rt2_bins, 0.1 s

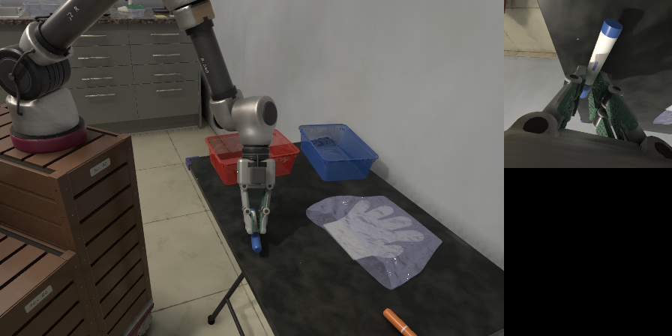R 238 -696 49, -44 -22 -87, 46 -89 0, 16. Camera -345 -890 562, 81 29 -51, 37 -93 6

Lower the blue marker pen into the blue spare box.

0 139 128 142 128 128 131 255
